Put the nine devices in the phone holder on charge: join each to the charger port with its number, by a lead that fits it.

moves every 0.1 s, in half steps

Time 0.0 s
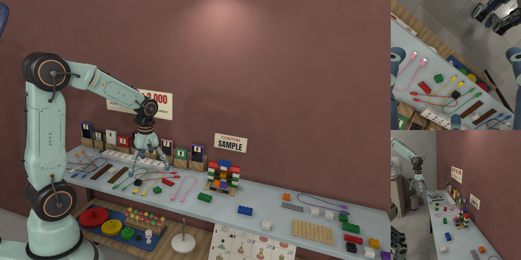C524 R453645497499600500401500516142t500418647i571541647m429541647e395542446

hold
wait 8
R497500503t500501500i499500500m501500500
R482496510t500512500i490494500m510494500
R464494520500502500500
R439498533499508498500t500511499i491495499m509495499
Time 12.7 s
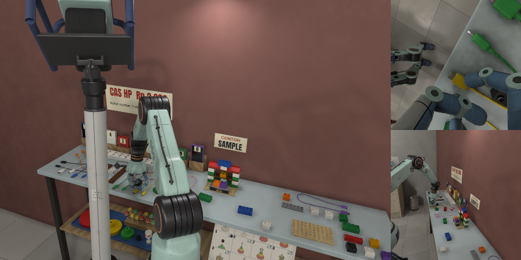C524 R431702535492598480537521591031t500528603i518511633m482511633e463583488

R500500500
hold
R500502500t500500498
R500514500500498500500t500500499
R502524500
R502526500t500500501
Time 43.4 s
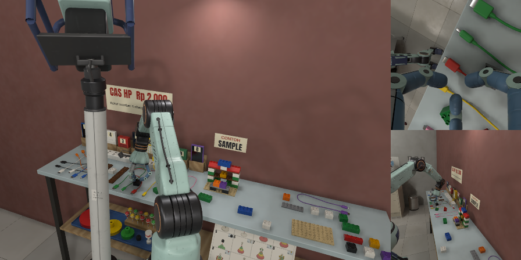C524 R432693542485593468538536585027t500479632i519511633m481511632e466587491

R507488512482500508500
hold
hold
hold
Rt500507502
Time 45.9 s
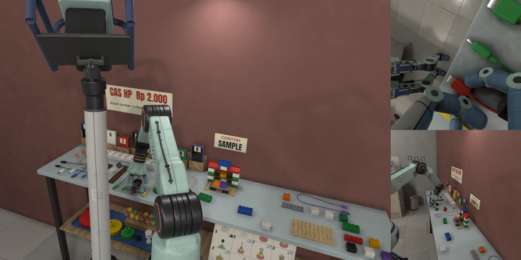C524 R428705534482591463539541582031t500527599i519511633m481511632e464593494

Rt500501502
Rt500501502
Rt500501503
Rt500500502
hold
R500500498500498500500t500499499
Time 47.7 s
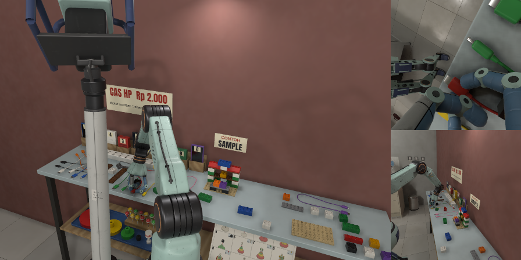C524 R429706534483591463539540583025t500528601i515506631m485506631e464593494

hold
Rt500500501
hold
hold
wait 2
R500486500
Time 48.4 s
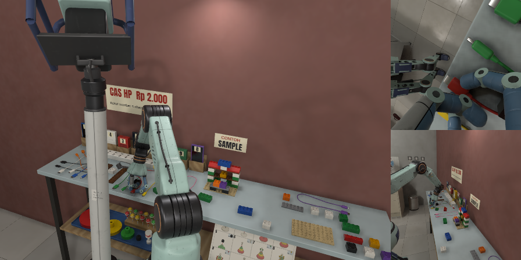C524 R429706534483591463539540583024t500528601i515506631m485506631e464593494

R500468500
R497450503505498497500
R496440507514498495500
R497434514527496490500
R495434521540494487500
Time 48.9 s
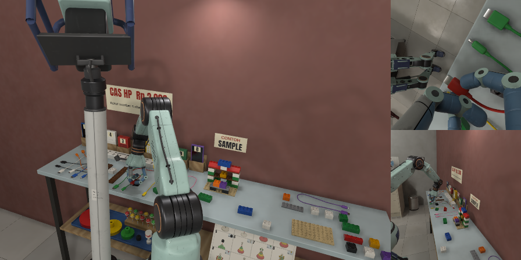C524 R428693536487595473538530587024t500528601i515506631m485506630e464582488

R493444529547494484500
R493456537547494482500
R492466543547494482500
R491472545547494482500
R492476543549494483500
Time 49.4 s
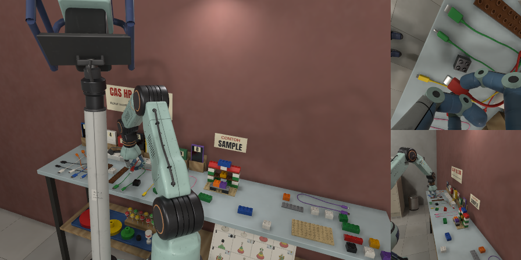C524 R427681547502599516534484593024t500528601i515506631m485506630e461569476

R491476545549494483500
R491476545549496483500
R493476548549496483500
R492472550549494483500
R492468550549494483500
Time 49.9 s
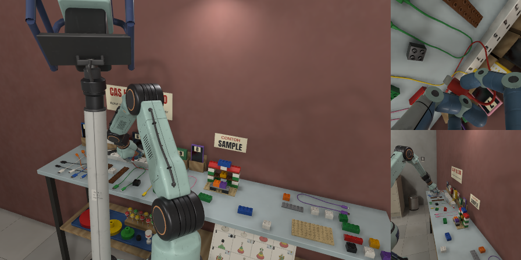C524 R425674561514581557523441578024t500528601i515506631m486506630e457567472

R493458548549494483500
R494446544547494484500
R496432536535496490500
R498424526520498494500
R499420520509500496500
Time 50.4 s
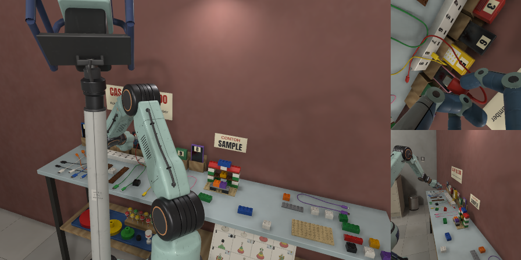C524 R424658572518556581513417554024t500528601i515506631m486506630e455567470

R500420518
R499418512
R500418508502500500500
R501416504
R501418502
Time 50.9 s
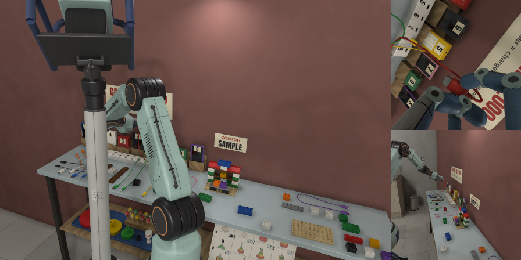C524 R424635575519554582512416553024t500528601i515506631m486506630e460560464

R500416500
R500418498
R501418496
R503418497
R503428497
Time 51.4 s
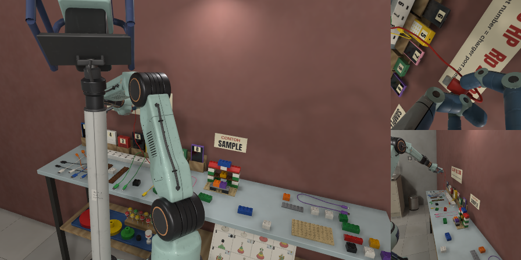C524 R424613575519554582512416553024t500528601i515506631m486506630e464555458

R503436495
R501450494
R501460494
R500480498
hold
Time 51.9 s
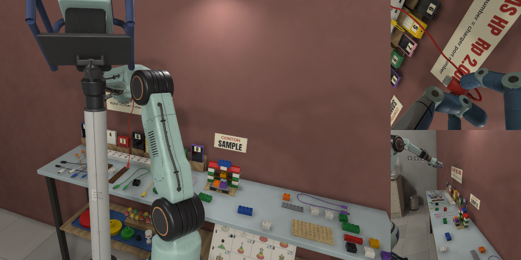C524 R424600574519554582512416553024t500528601i515506631m486506630e466553455

hold
hold
hold
hold
hold
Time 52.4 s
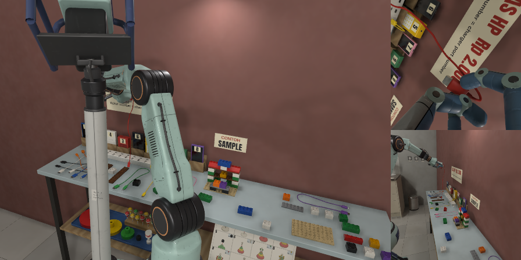C524 R424601574519554582512416553024t500528601i515506631m486506630e466553455

hold
hold
hold
hold
hold
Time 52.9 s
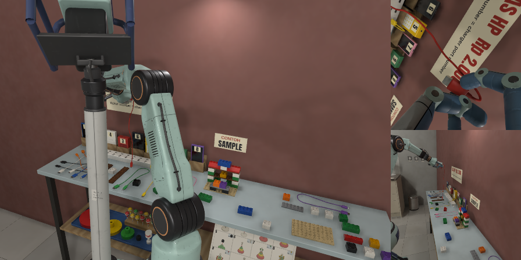C524 R424601574519554582512416552024t500528601i515506631m486506630e466553455

hold
hold
hold
hold
hold
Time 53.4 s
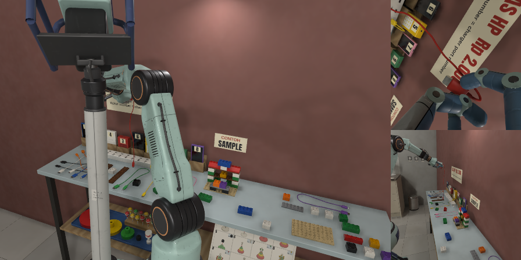C524 R424601574519554582512416552024t500528601i515506631m485506630e466553455

hold
hold
hold
hold
hold
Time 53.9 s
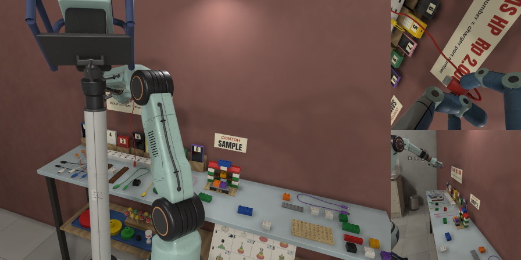C524 R424601574519554582512416552024t500528601i515506631m485506630e466553455

hold
hold
hold
hold
hold
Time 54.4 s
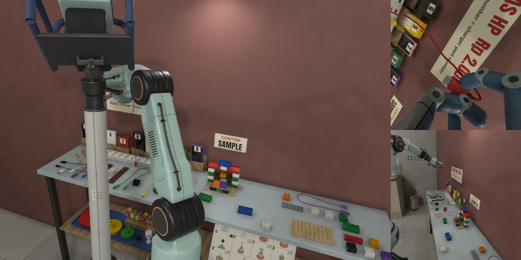C524 R424601574519554582512416552024t500528601i515506631m485506630e466553455

hold
hold
hold
hold
hold
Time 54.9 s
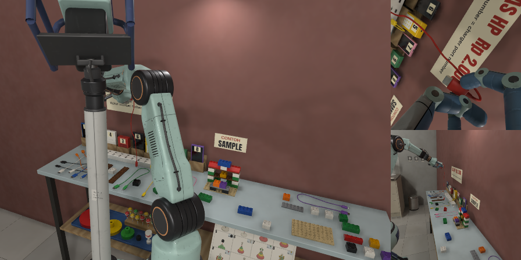C524 R424601574519554582512416552024t500528601i515506631m485506630e466553455

hold
hold
hold
hold
hold
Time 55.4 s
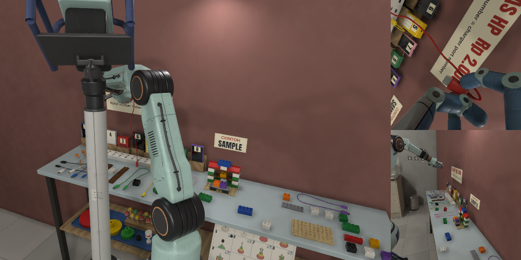C524 R424601574519554582512416552024t500528601i515506631m485506630e466553455

hold
hold
hold
R502500484498498500500
R503500468498496500500
R507500452500492500500
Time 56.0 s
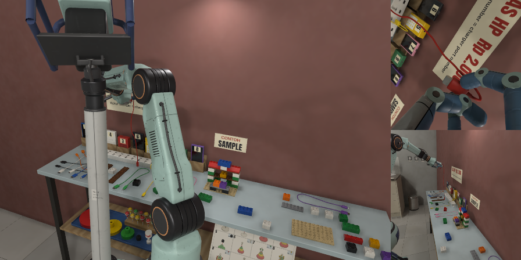C524 R425601569517554582511416553024t500528601i515506631m485506630e467551452

R509502445498490500500
R510502441498490501500
R508502440498488501500
R508502440496486499500
R508500440496486499500
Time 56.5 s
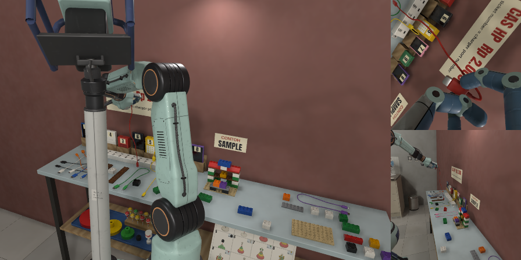C524 R427601553507556583504417555025t500528601i515506631m485506631e477545439

R510502441496486501500
R510502441496486501500
R510502441496486499500
R508502440496486499500
R507502444498488501500
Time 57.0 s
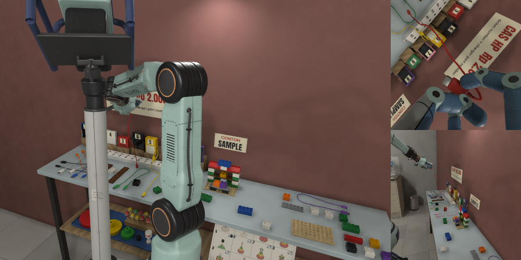C524 R429602537496558582497418557024t500528601i515506631m485506631e488541426

R508502447498492501500
R506502456498494500500
R503502468498496500500
R502500484498498500500
R501500494
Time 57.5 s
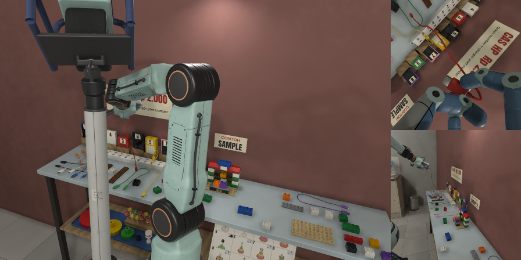C524 R430602528493558581495419558025t500528601i515506631m485506631e495541419

hold
hold
hold
hold
hold
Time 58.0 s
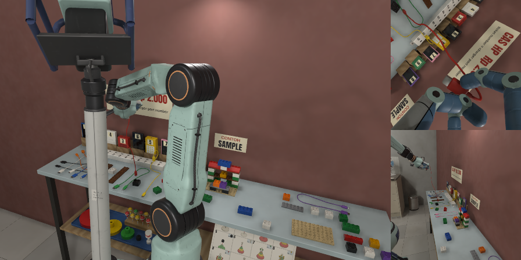C524 R430602528493558581495419558024t500528601i515506631m485506631e495541419

hold
hold
hold
hold
hold
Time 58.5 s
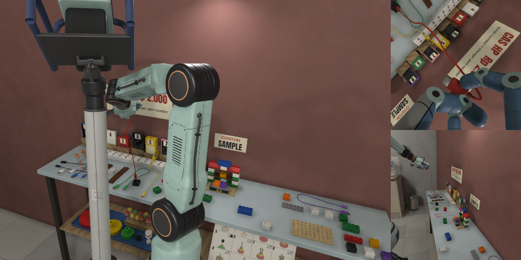C524 R430602528493558581495419558025t500528601i515506631m485506631e495541419

hold
hold
hold
hold
hold
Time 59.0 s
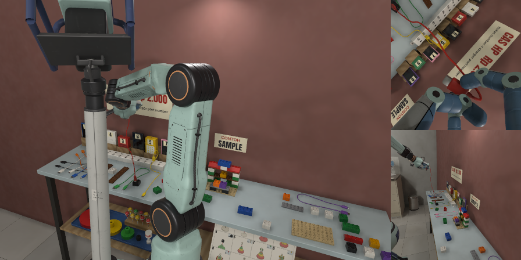C524 R430602528493558581495419558024t500528601i515506631m485506631e495541419

hold
hold
hold
hold
hold
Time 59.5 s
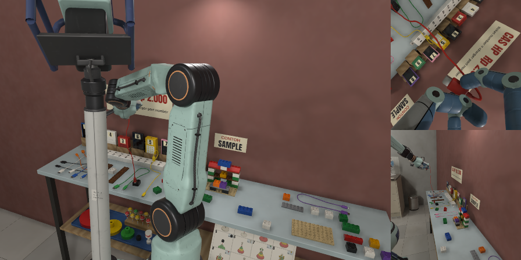C524 R430602528493558581495419558025t500528601i515506631m485506631e495541419

hold
hold
hold
hold
hold
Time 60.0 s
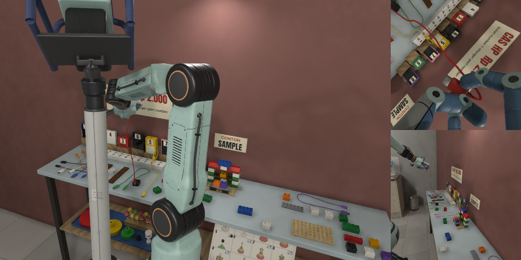C524 R430602528493558581495419558024t500528601i515506631m485506631e495541419

hold
hold
hold
hold
hold
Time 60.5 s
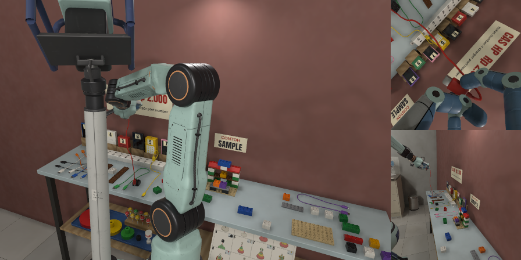C524 R430602528493558581495419558025t500528601i515506631m485506631e495541419

hold
hold
hold
hold
hold
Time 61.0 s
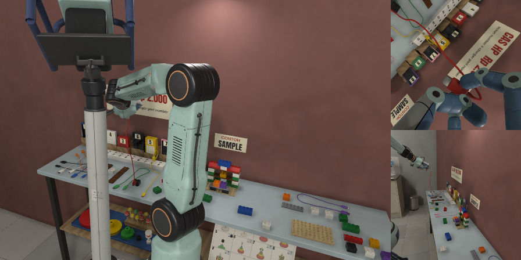C524 R430602528493558581495419558024t500528601i515506631m485506631e495541419

hold
hold
hold
hold
hold
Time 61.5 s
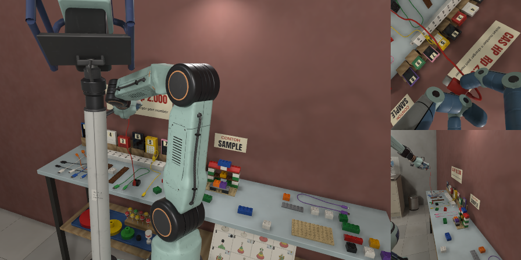C524 R430602528493558581495419558025t500528601i515506631m485506631e495541419

hold
hold
hold
hold
hold
hold
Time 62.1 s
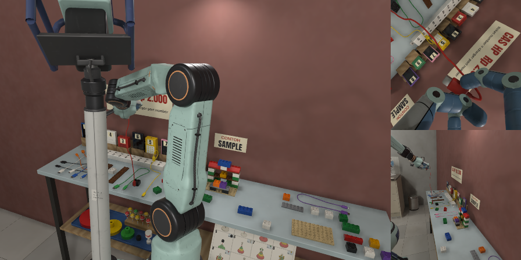C524 R430602528493558581495419558024t500528601i515506631m485506631e495541419

hold
R501510494
R502524490
R506540493
R512554503
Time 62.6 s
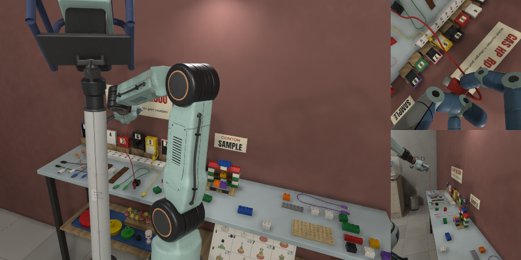C524 R431608527493558581495419558025t500528601i515506631m485506631e495541419

R518562521
R522562538
R525560549500502498500
R526556553500504498500
R524554557500506498500
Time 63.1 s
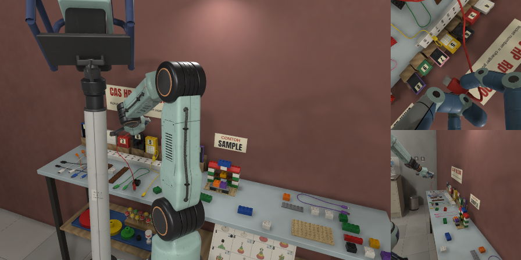C524 R438625538495559581495419559024t500528601i515506631m485506631e488542428

R519550558499510496500
R515550559499512494500
R508552561501514494500
R504552563501514494500
R502552562499514494500
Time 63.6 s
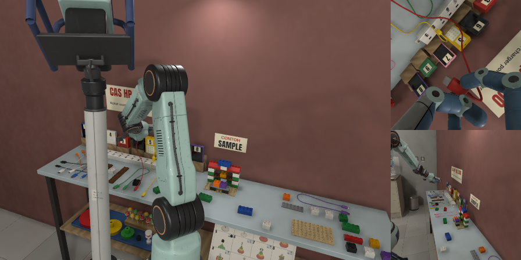C524 R441639554507559580498420560025t500528601i515506631m485506631e476547446

R500554562499514494500
R498554561501516494500
R496554559501516494500
R495556558499514494500
R493558558499514494500
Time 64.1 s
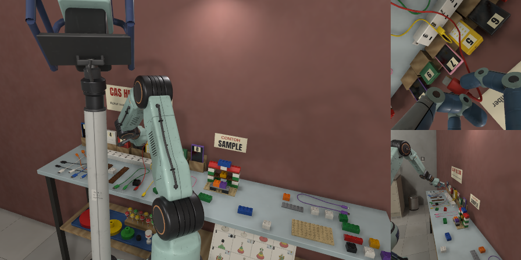C524 R441654571522559578502420560024t500528601i515506631m485506631e465559465

R491556555501514494500
R489556555501514494500
R491558555499512494500
R493560556501510494500
R497558557501508496500
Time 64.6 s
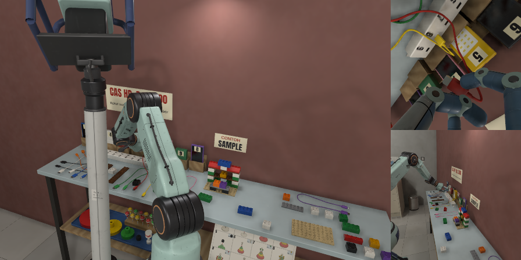C524 R439670586534558574504420560025t500528601i515506631m485506631e455577481

R500556553
R501550548
R501542539
R501530529
R500516516
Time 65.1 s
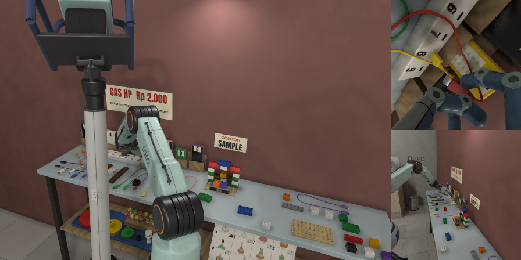C524 R439681597535558574505420560024t500528601i515506631m485506631e453592490

hold
hold
hold
hold
R494512515504500499500
R489524528509500498500
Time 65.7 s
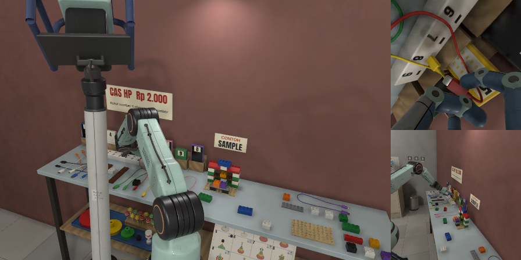C524 R438683599535556575505419558025t500528601i515506631m485506631e452595491

R486536534511500496500
R486538534513500497500
R490536526511500498500
R494530517507500497500
R498518508
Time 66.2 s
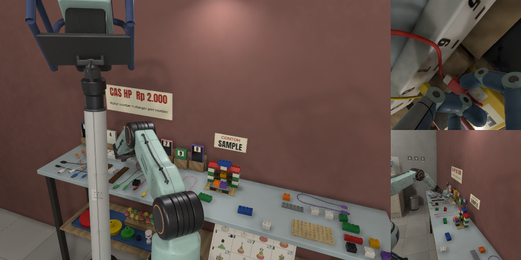C524 R436692606537549579503414552024t500528601i515506631m485506631e448610495

hold
hold
R500500500
hold
hold
hold
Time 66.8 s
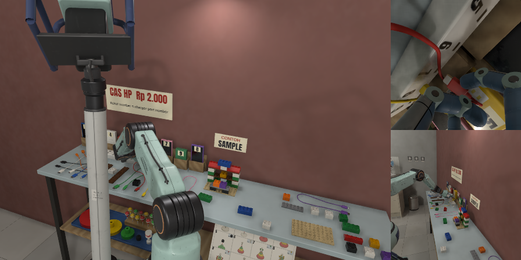C524 R436692606537549579502414551025t500528601i515506631m485506631e448611495

R499506498507496496500
R499512496512492493500
R499516496510494494500
R500514498
R500514500
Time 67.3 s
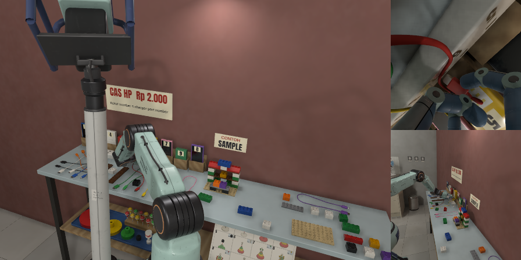C524 R435695605535542583497411546025t500528601i515506631m485506631e448613496

R500512500
hold
hold
hold
hold
R498504501
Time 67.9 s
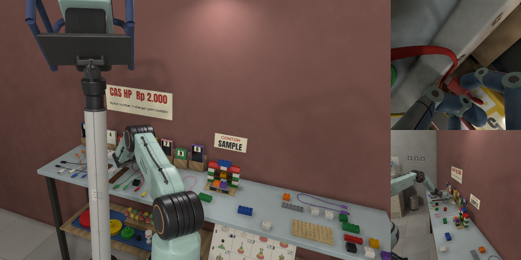C524 R435696605536542583497411546025t500528601i515506631m485506631e448614496

R496506501
R498508501
R500508500498500501500
R502506499488500506500
R501502496478500507500
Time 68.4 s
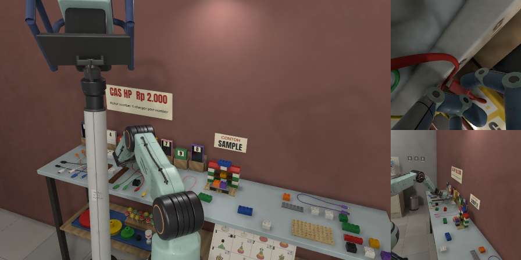C524 R435698605535547581499414551025t500528601i516507631m485508631e448614496

R501500496473500510500
R499500498471500512500
R499500498471500512500
R499498498475500511500
R498498500484500507500
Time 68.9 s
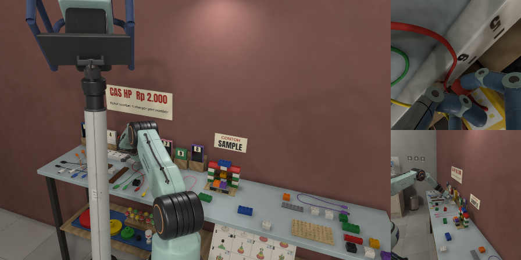C524 R435698604530568567507429570025t500528601i515507631m484507631e451610496

hold
hold
hold
R498500500495498503500t500500499i496499498m504499498
R498500500491498504500t500499500i499500500m501500500
